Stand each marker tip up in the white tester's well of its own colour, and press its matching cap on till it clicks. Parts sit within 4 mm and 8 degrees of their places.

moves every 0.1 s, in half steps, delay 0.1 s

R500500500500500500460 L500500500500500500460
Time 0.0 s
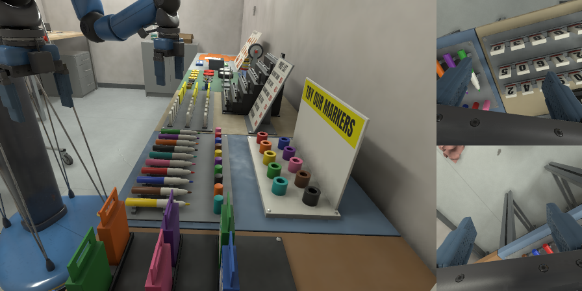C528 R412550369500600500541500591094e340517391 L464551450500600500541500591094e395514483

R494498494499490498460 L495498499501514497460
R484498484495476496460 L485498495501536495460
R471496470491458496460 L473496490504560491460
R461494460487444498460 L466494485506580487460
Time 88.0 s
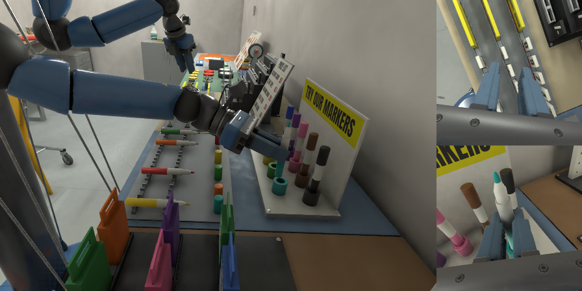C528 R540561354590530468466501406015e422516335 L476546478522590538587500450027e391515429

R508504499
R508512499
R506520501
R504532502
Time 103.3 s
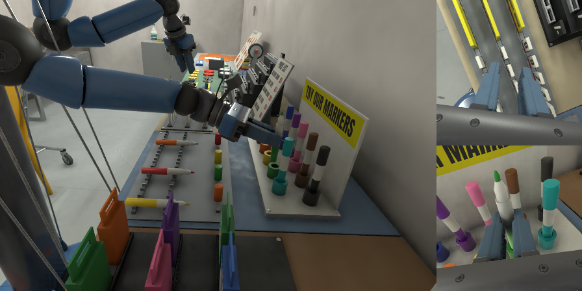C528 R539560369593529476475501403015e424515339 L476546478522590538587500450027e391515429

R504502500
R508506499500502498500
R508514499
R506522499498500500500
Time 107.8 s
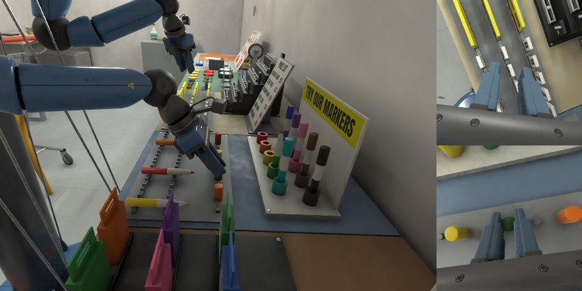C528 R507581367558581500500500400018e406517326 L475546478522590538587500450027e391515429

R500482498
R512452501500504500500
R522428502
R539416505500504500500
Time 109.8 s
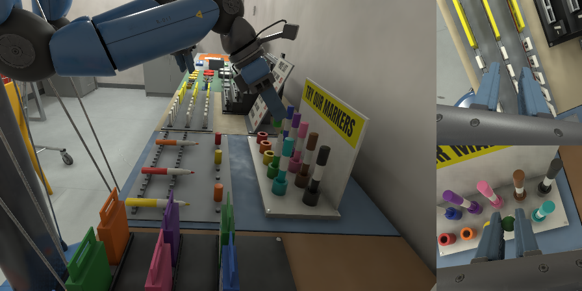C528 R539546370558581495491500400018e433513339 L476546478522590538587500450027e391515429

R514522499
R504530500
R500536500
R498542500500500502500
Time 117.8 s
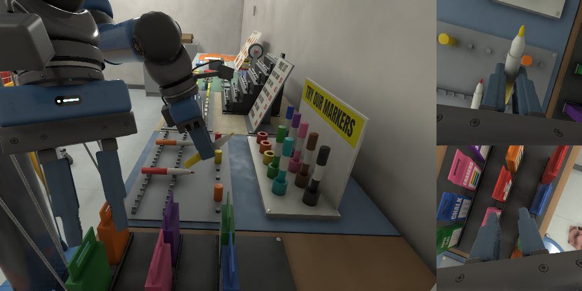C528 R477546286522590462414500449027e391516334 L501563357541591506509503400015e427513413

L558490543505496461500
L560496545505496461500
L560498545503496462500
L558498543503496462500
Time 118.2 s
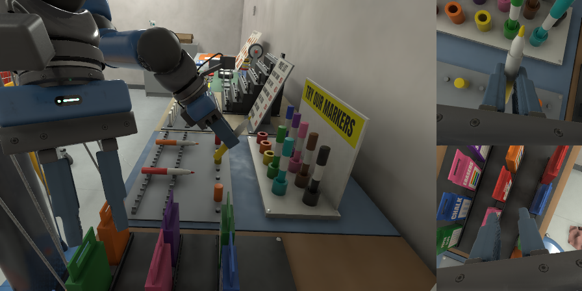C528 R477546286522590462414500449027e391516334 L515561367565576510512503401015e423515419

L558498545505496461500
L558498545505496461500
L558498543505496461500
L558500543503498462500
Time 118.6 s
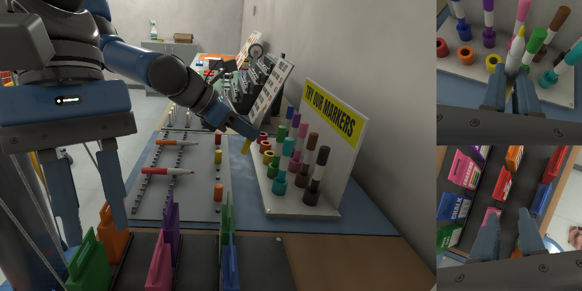C528 R477546286522590462414500449027e391516334 L528560376583553514516502401015e422515422

L556502541503498464500
L543502530503498472500
L528502520502498482500
L513502511
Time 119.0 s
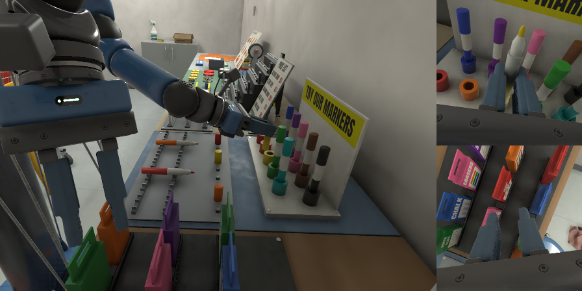C528 R477546286522590462414500449027e391516334 L538561384593532517517500402015e425515422

L502500502500500498500
hold
hold
L500498500
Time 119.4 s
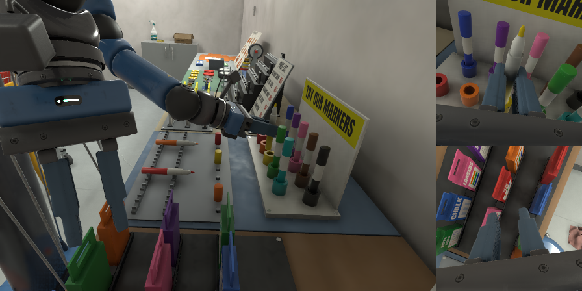C528 R477546286522590462414500449027e391516334 L539561385594530517518500402015e426515421

hold
L502502500
L506504501
L508508501
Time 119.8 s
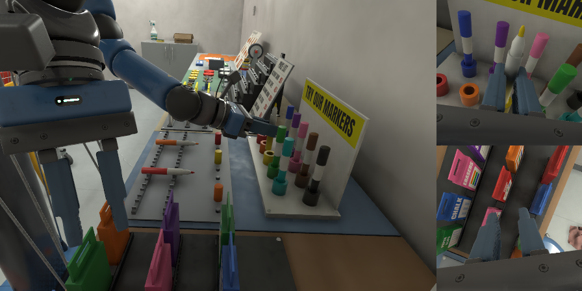C528 R477546286522590462414500449027e391516334 L540561385594530517518500402015e426515421

L508518501
L506528501
L504536500
L500536500500500500512
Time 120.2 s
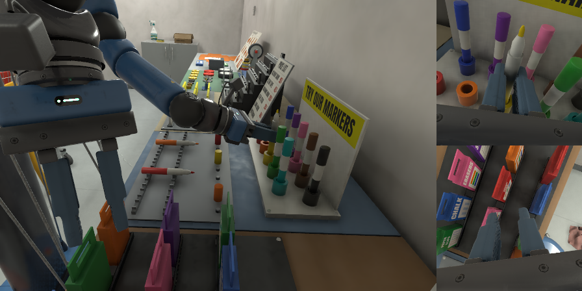C528 R477546286522590462414500449027e391516334 L541566385594530517518500402015e429514420

L498528500
L500516500
L500506500
hold
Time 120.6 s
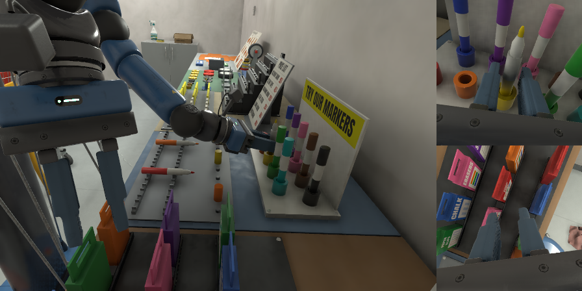C528 R477546286522590462414500449027e391516334 L541571385594530517518500402027e432512417

hold
L482496498499500506500
L459490494497502512500
L435482490498506522500
L419472487499508528500
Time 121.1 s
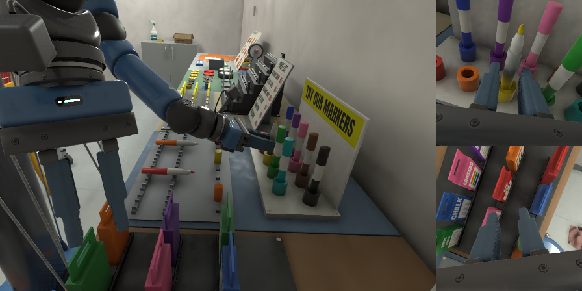C528 R477546286522590462414500449027e391516334 L537570384593534516517500401027e427514420

L421464493497508532500
L430464502497508534500
L440480507497510536500
L449502509497510538500
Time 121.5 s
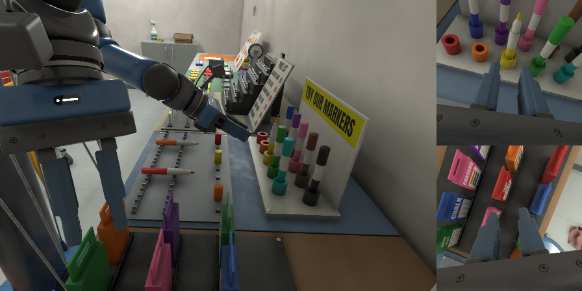C528 R477546286522590462414500449027e391516334 L520563383583556510511501401027e414517431

L455532508497510536500
L459554508497510534500
L468550507497506528500
L478534504498504520500
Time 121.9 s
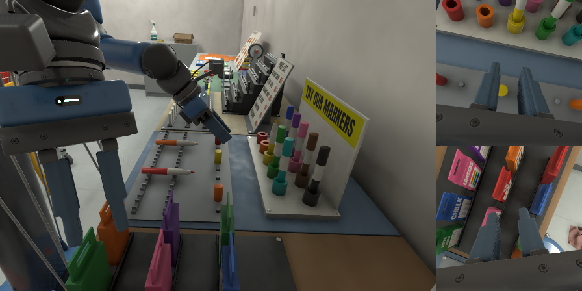C528 R477546286522590462414500449027e391516334 L509569385564576502502501400027e410517434

L490516501499502510500
L498504502
hold
hold
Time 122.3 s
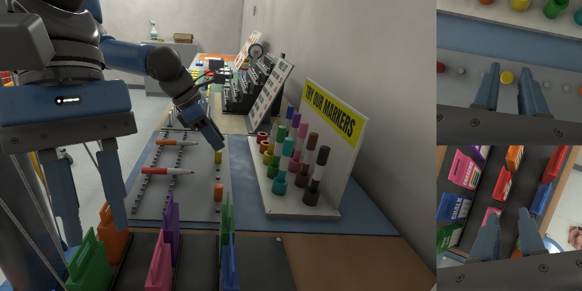C528 R477546286522590462414500449027e391516334 L507574385557582500501499400027e410517434

L500506500
L500516500
L502528500
L502536500500500500473
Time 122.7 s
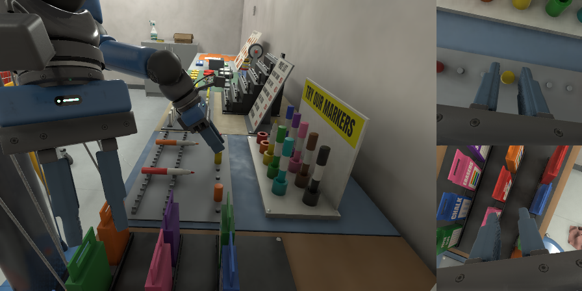C528 R477546286522590462414500449027e391516334 L507576385557582500501500400027e410517434

L500532500
L500520500
L500510500
hold
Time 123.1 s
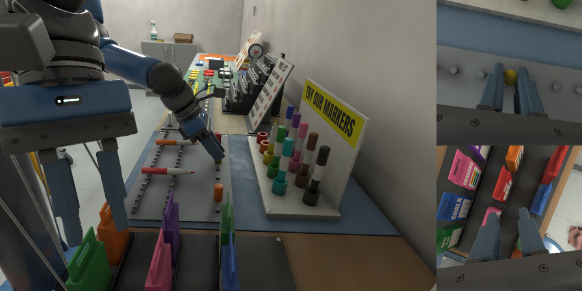C528 R477546286522590462414500449027e391516334 L507582385557582500501500400018e412517433

hold
L500504502502500500500
hold
hold
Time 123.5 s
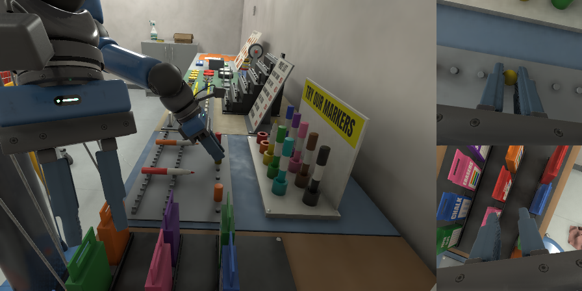C528 R477546286522590462414500449027e391516334 L507582385558582500501500400018e412517433

L500494502
L502478502
L512450499
L522430500
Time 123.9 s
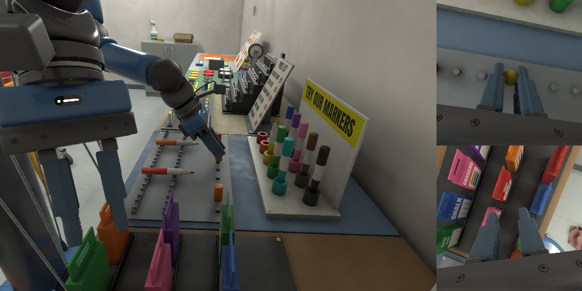C528 R477546286522590462414500449027e391516334 L507578385557582501501500400018e411517433

L538418499
L552414497
L562416498500500500500
L568422498
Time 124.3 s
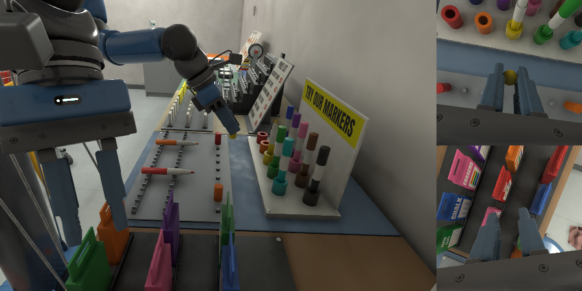C528 R477546286522590462414500449027e391516334 L517560385557582500501500400018e416517430

L574436497
L576452499
L558470499
L536484499
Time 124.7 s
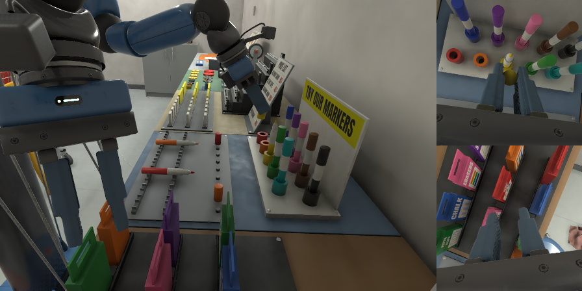C528 R477546286522590462414500449027e391516334 L533547385557582500501500400018e429514423

L516494501
hold
hold
hold
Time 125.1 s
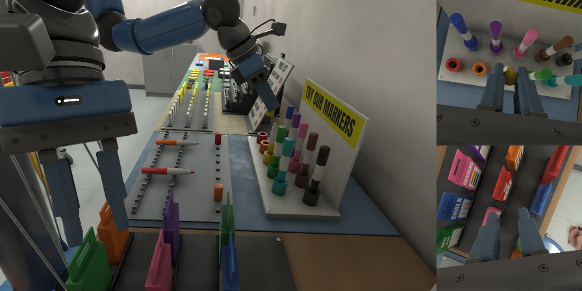C528 R477546286522590462414500449027e391516334 L536546385557582501501500400018e434513422

hold
L514504501
L524508500
L522514500
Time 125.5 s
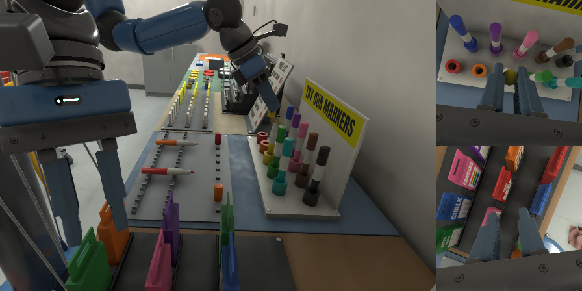C528 R477546286522590462414500449027e391516334 L538547385557582501501500400018e434512422

L514522501
L504530500
L500534500
L498540500498500502500
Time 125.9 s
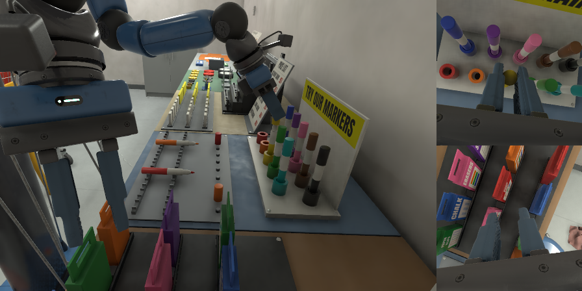C528 R477546286522590462414500449027e391516334 L541552385557582501501500400018e437512421

L498544500498500504500
L498536500501500506500
L496540502
hold
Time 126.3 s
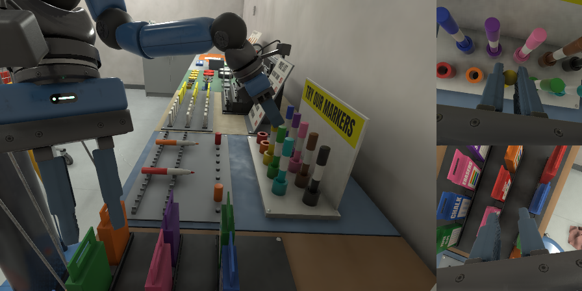C528 R476546287523590462414500449027e391515334 L541556384558582500501500400018e437511421

hold
hold
hold
L498522502500500504510
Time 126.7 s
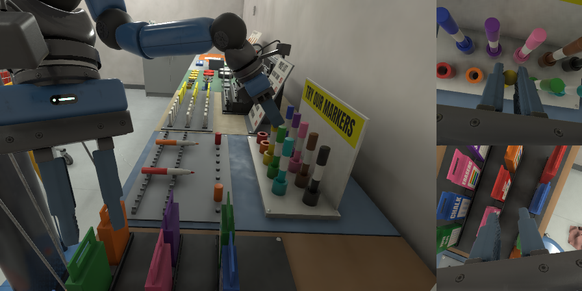C528 R476546286523590462414500449027e391515334 L541556384558582500501500400018e437511421

L498506502500500500509
L502502502
hold
L500500502
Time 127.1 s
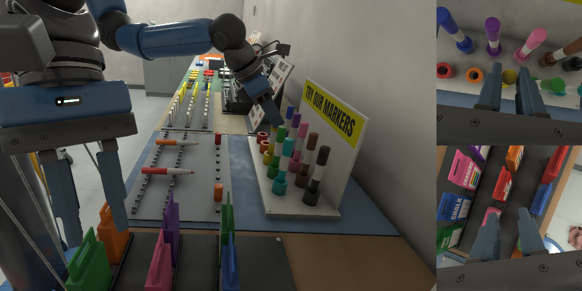C528 R477546286522590462414500449027e391516334 L541556385558582500501500400027e436512421

hold
hold
hold
hold
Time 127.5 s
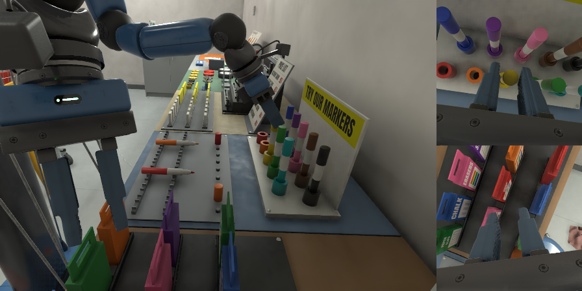C528 R477546286522590462414500449027e391516334 L541556385558582500501500400027e436512421

hold
L492488499500500502500
L478474500501500506500
L454468504499502514500
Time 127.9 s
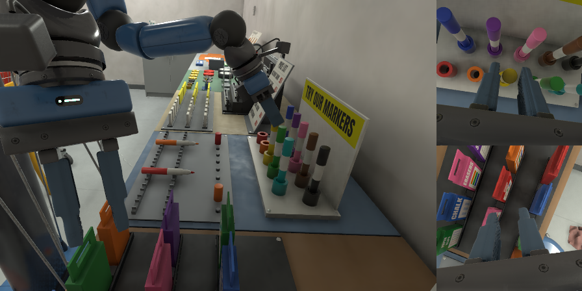C528 R477546286522590462414500449027e391516334 L540554385557582500501500400027e436512421

L435470510500502522500
L418492521500500526500
L404518529499500530500
L395534534499500534500
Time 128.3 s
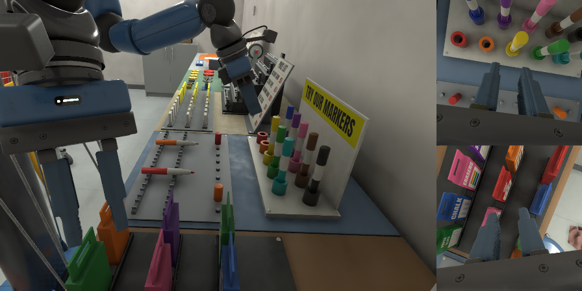C528 R477546286522590462414500449027e391516334 L524551388542591500500500400027e431514424

L393536536501500536500
L393536536501500536500
L393538534501500534500
L394542532499500534500
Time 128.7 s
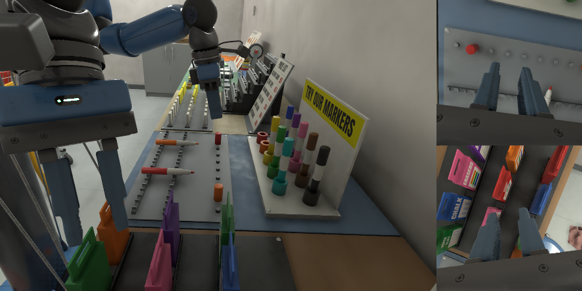C528 R477546286522590462414500449027e391516334 L500558396518598500500500400027e421516429

L400546531499498534500
L416560528501498534500
L432570522501500532500
L455558516500500524500
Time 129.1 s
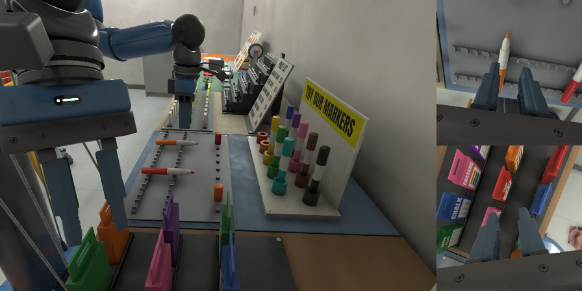C528 R477546286522590462414500449027e391516334 L480570402492600500501500400027e412517434

L475538508499500514500
L488518503
L496506500500500502500
hold
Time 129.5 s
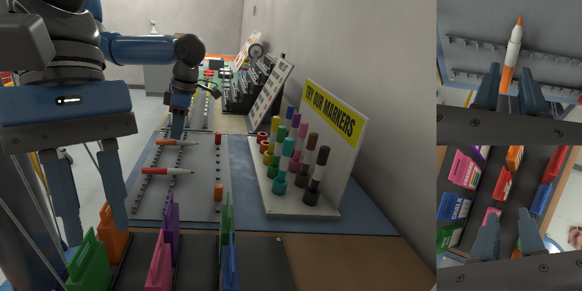C528 R477546286522590462414500449027e391516334 L475578404483599499501499400027e411517434

L500498500
L500502500
L498514500501500506500
L498528500501500514473
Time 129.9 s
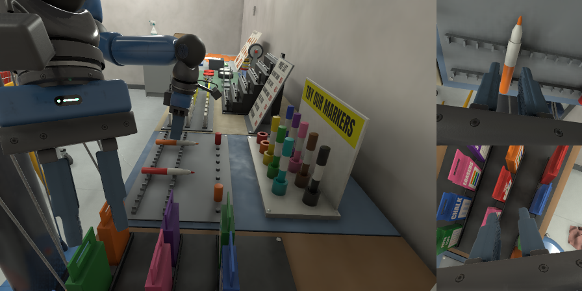C528 R477546286522590462414500449027e391516334 L475578404482598499501500400027e411517434

L498534500501500516500
L498530500499500514500
L498518500499500508500
hold
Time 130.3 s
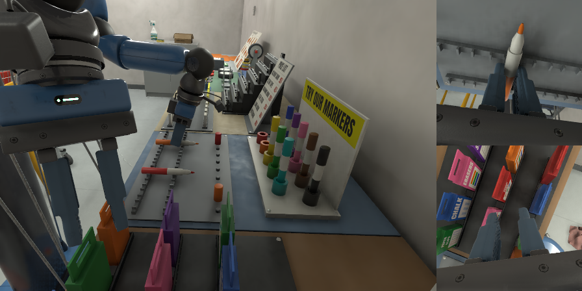C528 R477546286522590462414500449027e391515334 L474583404471596500501500400015e417517432

hold
hold
L502504500501500494500
L506492499503498486500
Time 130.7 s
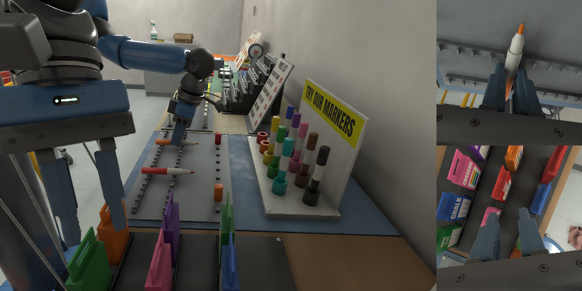C528 R476546286522590462414500449027e391515334 L474583404472596500501500400015e418517432

L518472498504496474500
L528456499505496465500
L538456499505496463500
L544462496505496463500
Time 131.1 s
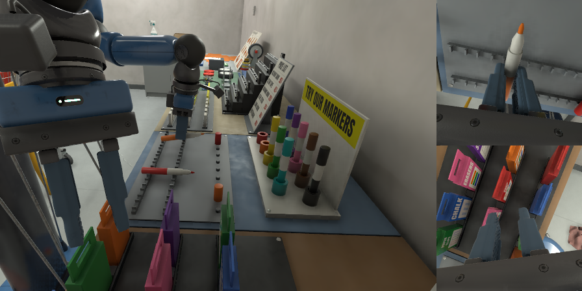C528 R477546286522590462414500449027e391516334 L480577403492600503504503400015e412517434

L550464496505496461500
L552464497505496461500
L550466498505494463500
L550464498505494463500
